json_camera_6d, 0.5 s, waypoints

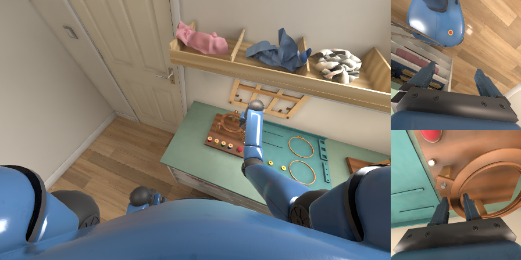R 328 -30 880, 7 41 91, -92 -32 22, 35. L -212 381 693, 0 55 84, -100 0 0, 94. Base. Camera 1665, 0 -55 -84
{"right": {"position": [0.328, -0.030, 0.880], "rotation": [-0.379, 0.855, -0.354, -0.923, -0.320, 0.215], "gripper": 0.035}, "left": {"position": [-0.212, 0.381, 0.693], "rotation": [0.002, 0.837, -0.548, -1.000, 0.001, -0.001], "gripper": 0.094}, "base": [0.000, 0.000, 0.000]}

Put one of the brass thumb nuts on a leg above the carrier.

{"right": {"position": [0.334, -0.035, 0.856], "rotation": [-0.391, 0.849, -0.356, -0.917, -0.330, 0.223], "gripper": 0.043}, "left": {"position": [-0.212, 0.381, 0.693], "rotation": [0.002, 0.837, -0.548, -1.000, 0.001, -0.001], "gripper": 0.094}, "base": [0.000, 0.000, 0.000]}
